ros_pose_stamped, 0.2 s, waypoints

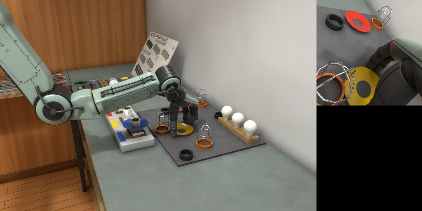R 656 134 25, 1 1 -100, 69 72 2, 89, tips 19 -2 148, 31 105 150, 8 108 149, -13 48 80. Base. Camera 419 -762 512, 15 91 -39, 98 -17 -3
pose: {position: {x: 0.6564, y: 0.1336, z: 0.0254}, orientation: {x: 0.374, y: 0.927, z: 0.006, w: 0.006}}
gripper: {position: 0.0891}
thumb: {thumb_x: 0.0193, thumb_y: -0.0016, thumb_z: 0.1479}
index: {index_x: 0.0310, index_y: 0.1055, index_z: 0.1498}
middle: {middle_x: 0.0083, middle_y: 0.1077, middle_z: 0.1494}
ring: {ring_x: -0.0133, ring_y: 0.0483, ring_z: 0.0796}
base: {forward: 0.0000, left: 0.0000, turn_left: 0.000}

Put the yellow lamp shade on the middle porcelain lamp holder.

pose: {position: {x: 0.6559, y: 0.1342, z: 0.0182}, orientation: {x: 0.374, y: 0.927, z: 0.010, w: 0.004}}
gripper: {position: 0.0741}
thumb: {thumb_x: 0.0197, thumb_y: 0.0082, thumb_z: 0.1490}
index: {index_x: 0.0305, index_y: 0.1020, index_z: 0.1498}
middle: {middle_x: 0.0083, middle_y: 0.1047, middle_z: 0.1496}
ring: {ring_x: -0.0133, ring_y: 0.0483, ring_z: 0.0776}
